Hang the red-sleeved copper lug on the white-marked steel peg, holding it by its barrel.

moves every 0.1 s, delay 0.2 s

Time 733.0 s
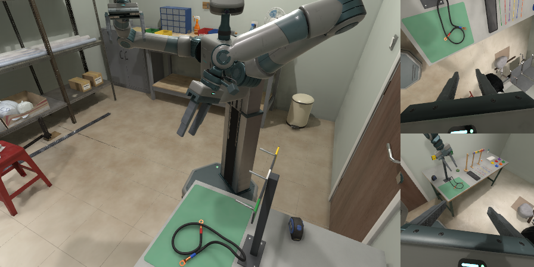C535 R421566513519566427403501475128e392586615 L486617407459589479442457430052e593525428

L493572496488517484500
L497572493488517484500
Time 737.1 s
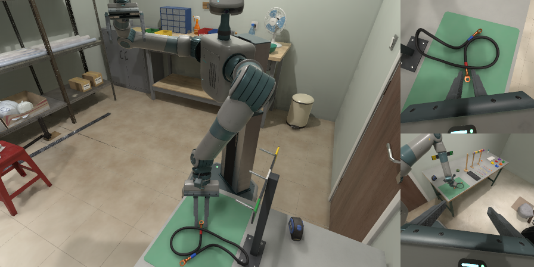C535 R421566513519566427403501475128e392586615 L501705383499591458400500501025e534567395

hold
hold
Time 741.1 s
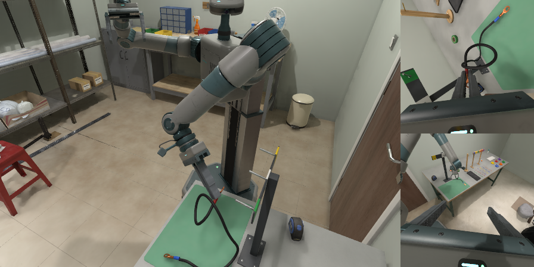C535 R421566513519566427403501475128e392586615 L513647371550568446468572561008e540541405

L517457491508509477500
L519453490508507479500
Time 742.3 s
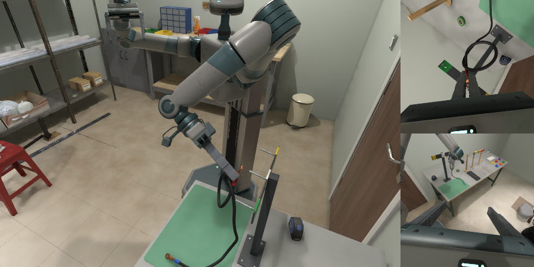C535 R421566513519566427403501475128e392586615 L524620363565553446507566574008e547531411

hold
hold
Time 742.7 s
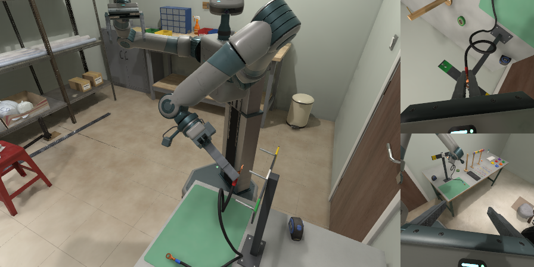C535 R421566513519566427403501475128e392586615 L524620363565553446507567574008e547531411

hold
hold
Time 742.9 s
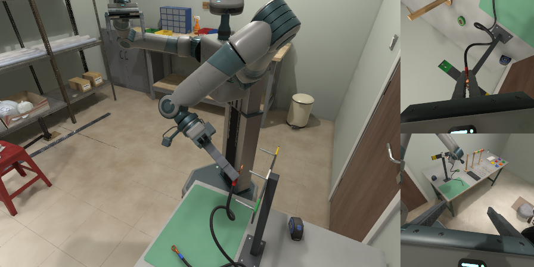C535 R421566513519566427403501475128e392586615 L524620363565553446507567574008e547531411

hold
hold
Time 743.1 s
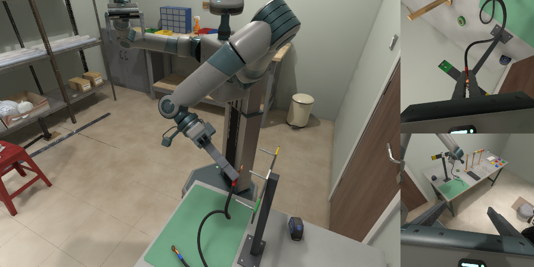C535 R421566513519566427403501475128e392586615 L524620363565553446507567574008e547531411

hold
hold
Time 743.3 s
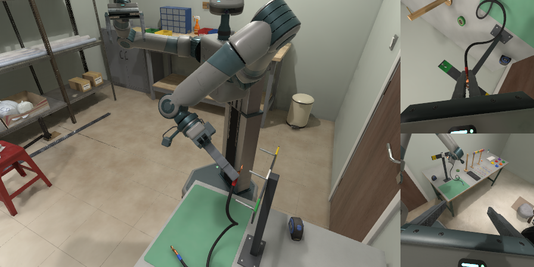C535 R421566513519566427403501475128e392586615 L524620363565553446507567574008e547531411

hold
hold
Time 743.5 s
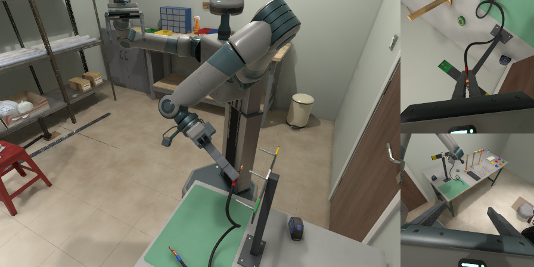C535 R421566513519566427403501475128e392586615 L524620363565553446507567574008e547531411

hold
hold
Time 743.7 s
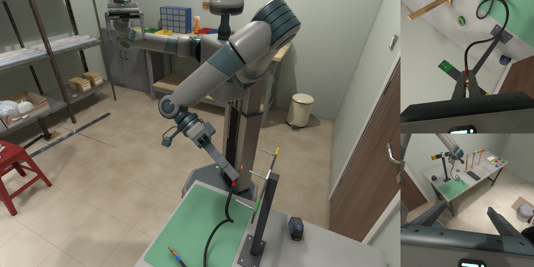C535 R421566513519566427403501475128e392586615 L524620363565553446507567574008e547531411

hold
hold
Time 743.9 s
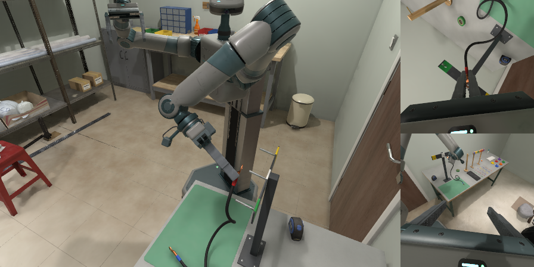C535 R421566513519566427403501475128e392586615 L524620363565553446507567574008e547531411

hold
hold
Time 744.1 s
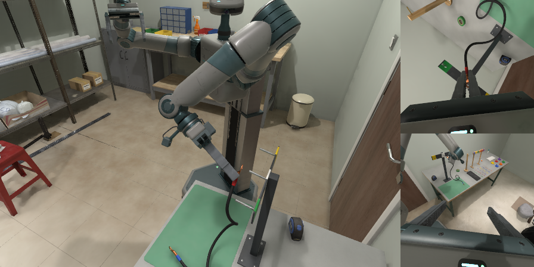C535 R421566513519566427403501475128e392586615 L524620363565553446507567574008e547531411

hold
L506499499
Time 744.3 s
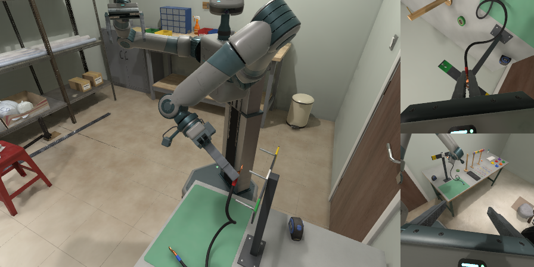C535 R421566513519566427403501475128e392586615 L524620363565553446507567574008e547531411

L511500497
L514500496
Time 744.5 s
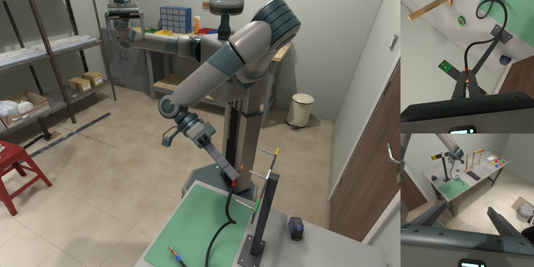C535 R421566513519566427403501475128e392586615 L524620363565553446507567574008e547531411

L515501495
L514500495
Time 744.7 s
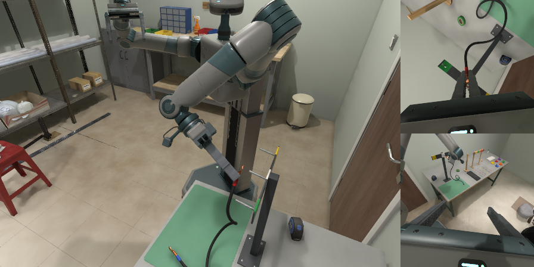C535 R421566513519566427403501475128e392586615 L525620363565553446507567574008e548531411

L514501494
L516502494
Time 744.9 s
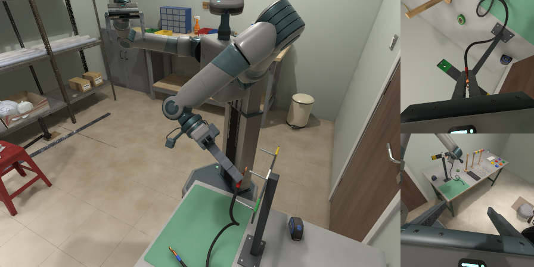C535 R421566513519566427403501475128e392586615 L527620362565553446507566574008e550532411

L518503493
L518503493
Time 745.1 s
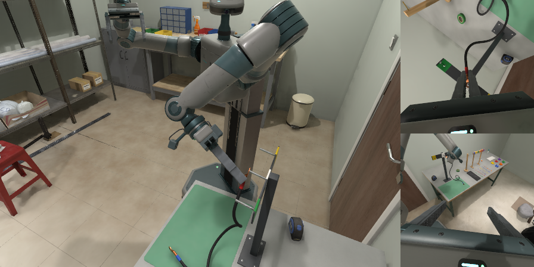C535 R421566513519566427403501475128e392586615 L529620361565553446507566574008e552532410

L517503494
L511501496
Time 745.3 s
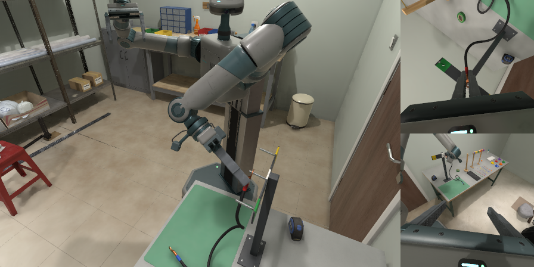C535 R421566513519566427403501475128e392586615 L532621359565553446507566574008e554533410

hold
hold
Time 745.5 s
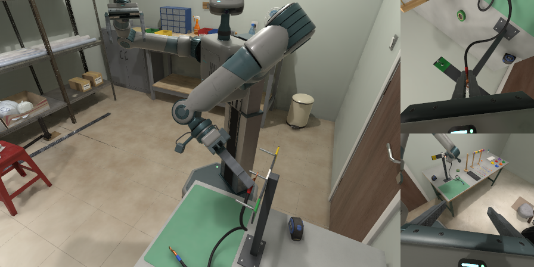C535 R421566513519566427403501475128e392586615 L534622358565553446507567574008e556533410

hold
hold
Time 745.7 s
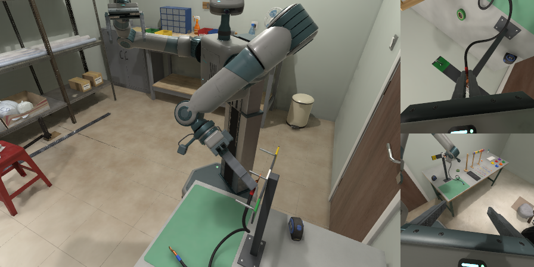C535 R421566513519566427403501475128e392586615 L536622357565553446507567574008e557534410

L502499502500500500532
hold
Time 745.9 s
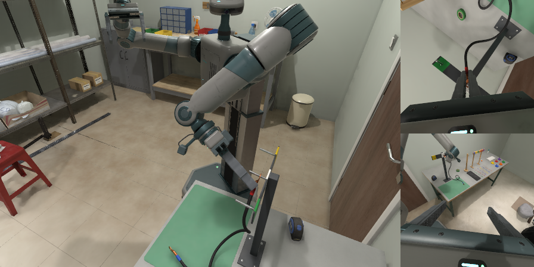C535 R421566513519566427403501475128e392586615 L536622357565553446507567574008e557534410

L501499502
hold
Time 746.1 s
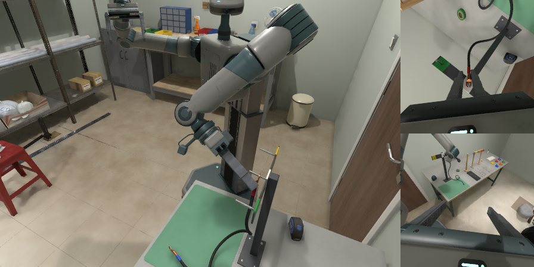C535 R421566513519566427403501475128e392586615 L536622357565553446507567574037e557534410

L500498502500500500529
L496496504
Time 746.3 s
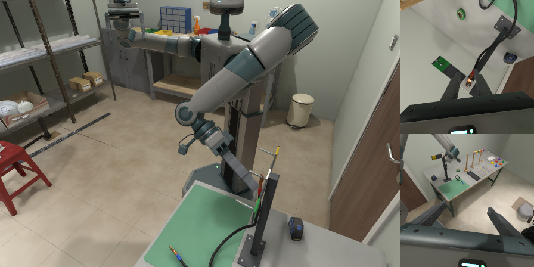C535 R421566513519566427403501475128e392586615 L536622357565553446507566574040e558534410

L491493508500500500512
L482488514
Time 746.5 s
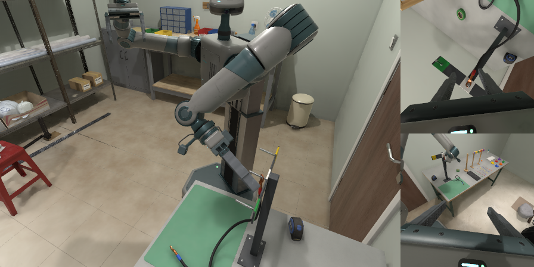C535 R421566513519566427403501475128e392586615 L536622357565553446507566574069e558534410

L474483520499500500507
L469476526
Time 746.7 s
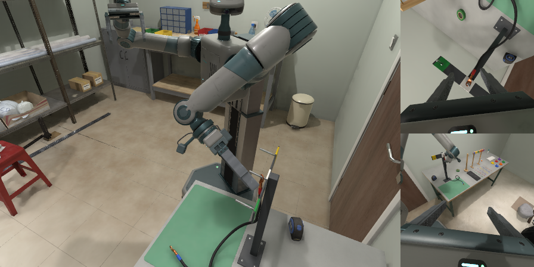C535 R421566513519566427403501475128e392586615 L535621358565553446507566574081e557533410

L468471529
L474473527
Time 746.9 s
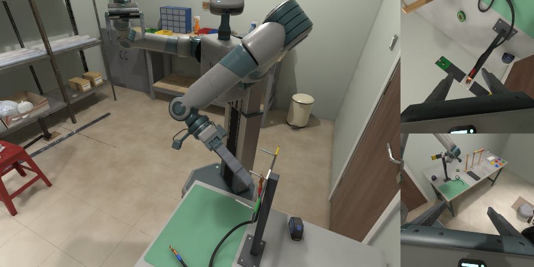C535 R421566513519566427403501475128e392586615 L530619361565553446508567574088e554532411

L481478521
L489486514
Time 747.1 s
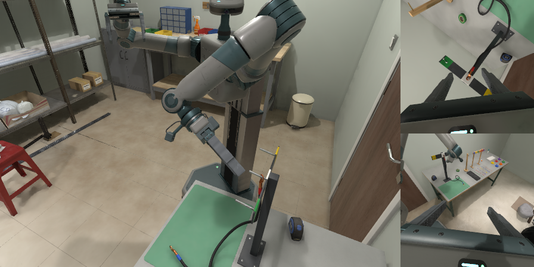C535 R421566513519566427403501475128e392586615 L526616364565553446508567574088e550529413

L495492507501500500503
hold
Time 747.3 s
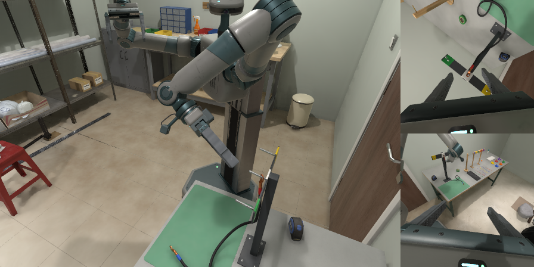C535 R421566513519566427403501475128e392586615 L522611369565553445508567574088e548526415

hold
hold
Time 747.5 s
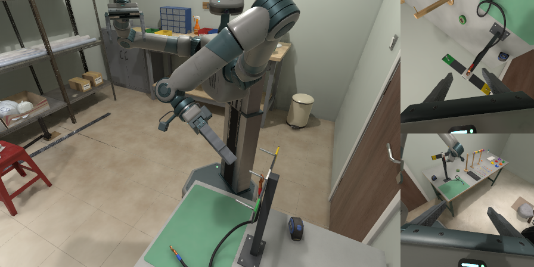C535 R421566513519566427403501475128e392586615 L521610370565553446508567574091e547525416

hold
hold
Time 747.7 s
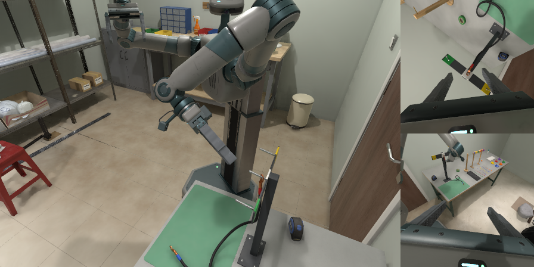C535 R421566513519566427403501475128e392586615 L521610370565553446508566574091e547525416

hold
hold
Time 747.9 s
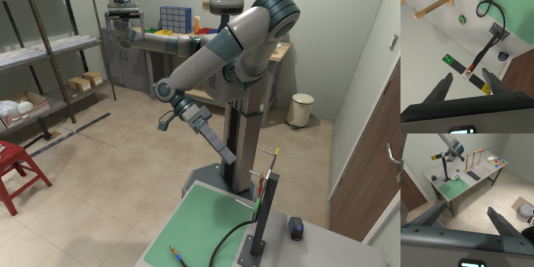C535 R421566513519566427403501475128e392586615 L521610370565553446508566574091e547525416

hold
hold
